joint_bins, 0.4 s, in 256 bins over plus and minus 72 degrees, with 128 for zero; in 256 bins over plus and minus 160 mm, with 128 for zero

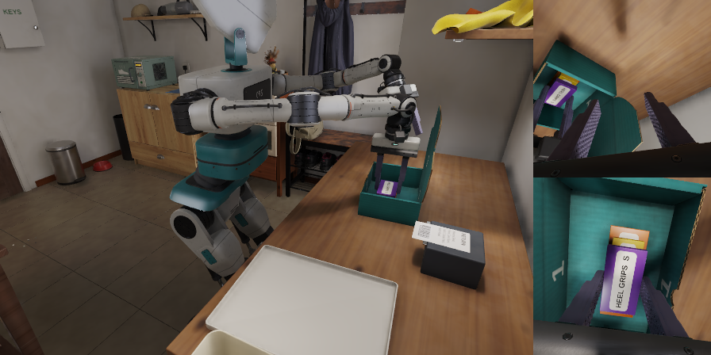R joints 95 -8 -104 39 105 -85 -42, 576 23 47, 0 0 -100, -100 4 0, 54. L joints 84 49 -66 85 89 -75 -8, 618 220 170, 41 -39 -83, 68 73 -1, 66. Torso joints 279. Base. Camera 582 -931 519, -37 82 -44, 92 40 -2

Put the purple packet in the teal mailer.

128 128 128 129 128 128 128 138 128 128 128 128 128 128 128 132 128 128 128 128
